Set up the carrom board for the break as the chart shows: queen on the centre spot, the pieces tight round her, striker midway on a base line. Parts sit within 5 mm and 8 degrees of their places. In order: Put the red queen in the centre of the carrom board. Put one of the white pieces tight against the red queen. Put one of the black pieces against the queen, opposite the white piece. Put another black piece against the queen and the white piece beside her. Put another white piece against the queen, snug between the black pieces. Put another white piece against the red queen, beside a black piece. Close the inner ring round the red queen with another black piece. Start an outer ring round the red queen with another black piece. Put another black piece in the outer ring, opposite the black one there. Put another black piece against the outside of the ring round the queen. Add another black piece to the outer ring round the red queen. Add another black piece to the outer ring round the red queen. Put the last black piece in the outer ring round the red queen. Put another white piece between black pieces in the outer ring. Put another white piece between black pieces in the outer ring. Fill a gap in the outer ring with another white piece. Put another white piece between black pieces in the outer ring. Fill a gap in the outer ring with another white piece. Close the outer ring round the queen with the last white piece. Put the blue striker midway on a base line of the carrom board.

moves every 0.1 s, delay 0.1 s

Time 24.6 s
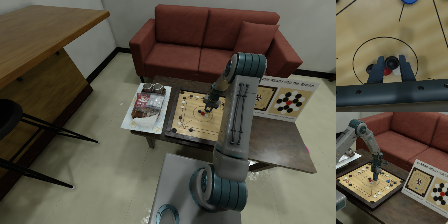C555 R577689385500600500578500437027e561561333

R499507499
R499513499
R498512498
R498506498
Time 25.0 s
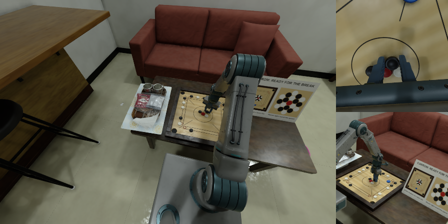C555 R577692384500600500578500437027e562564334

R498502498
R499501499500500500511
hold
hold
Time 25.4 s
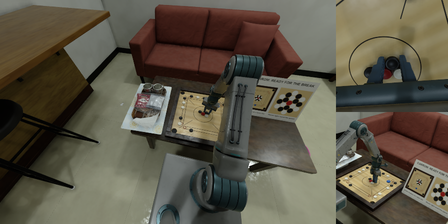C555 R576693384500600500578500437038e561564334

hold
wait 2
R505488512
R511479524
R517481537500496500500
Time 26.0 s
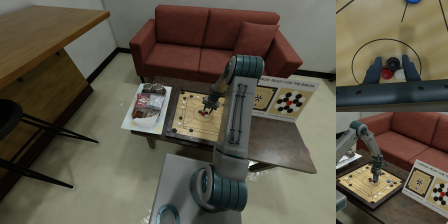C555 R578689389500600500578500437038e562563334

R520492544500492500500
R522500549500489500500
R522502550500489500500
R522505550501490500500
